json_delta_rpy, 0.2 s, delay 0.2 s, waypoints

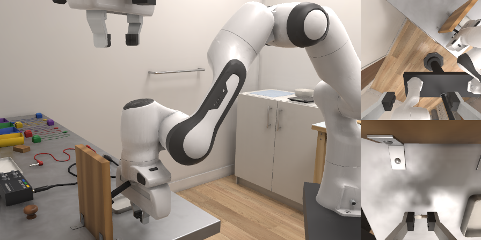R 564 44 24, 1 0 -100, 81 -59 1, 19. L 481 293 450, 0 0 -100, 0 -100 0, 80. Camera 243 760 452, 29 -93 -23, -96 -29 0

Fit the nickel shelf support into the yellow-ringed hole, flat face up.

{"right": {"position": {"x": -8.6, "y": -14.4, "z": 1.6}, "rotation": {"roll": 0.3, "pitch": 0.4, "yaw": 21.1}, "grip": 0.16}, "left": {"position": {"x": 0.2, "y": -0.2, "z": -0.1}}}
